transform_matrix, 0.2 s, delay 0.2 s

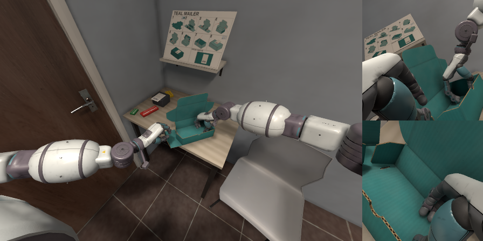R 789 59 802, 0 1 -100, 50 87 1, 38, tips 21 33 151, 29 92 154, 6 90 154. L 591 226 908, 64 -29 -72, -70 16 -69, 0, tips 22 -44 151, 25 -70 153, 9 -55 92. Base. Head 18 44. Camera 198 25 1427, 69 22 -69, 30 -95 0
right matrix: -0.867 0.498 0.004 0.789 0.498 0.867 0.012 0.059 0.003 0.012 -1.000 0.802; gripper: 0.038; thumb: 0.021 0.033 0.151; index: 0.029 0.092 0.154; middle: 0.006 0.090 0.154
left matrix: -0.312 -0.705 0.637 0.591 -0.945 0.160 -0.285 0.226 0.099 -0.691 -0.716 0.908; gripper: 0.000; thumb: 0.022 -0.044 0.151; index: 0.025 -0.070 0.153; middle: 0.009 -0.055 0.092
base: 0.000 0.000 0.000
head: 0.306 0.764

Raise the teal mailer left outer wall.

right matrix: -0.868 0.497 -0.011 0.786 0.497 0.868 -0.019 0.053 0.000 -0.022 -1.000 0.774; gripper: 0.046; thumb: 0.022 0.026 0.153; index: 0.029 0.091 0.154; middle: 0.005 0.091 0.154
left matrix: -0.086 -0.705 0.704 0.578 -0.950 -0.154 -0.270 0.214 0.299 -0.692 -0.657 0.892; thumb: 0.022 -0.042 0.153; index: 0.024 -0.074 0.154; middle: 0.008 -0.055 0.093
